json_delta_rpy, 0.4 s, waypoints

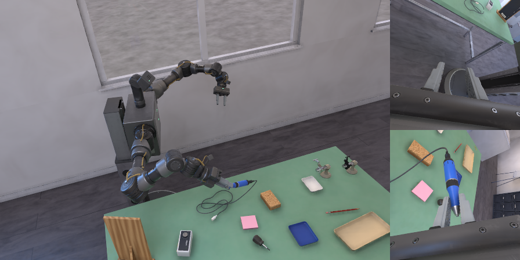R 478 -659 282, 81 -16 -57, 47 -41 78, 17. L 578 233 194, -17 -80 -58, -94 -4 34, 42. Base. Camera 329 -1657 1319, 2 82 -57, 99 -9 -9

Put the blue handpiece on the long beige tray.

{"right": {"position": {"x": -0.8, "y": -0.1, "z": 1.1}, "rotation": {"roll": 0.1, "pitch": -0.4, "yaw": 0.0}, "grip": 0.00}, "left": {"position": {"x": -0.7, "y": -0.1, "z": 0.6}}, "base": {"forward": 131.3, "left": -2.5, "turn_left": -2.3}}
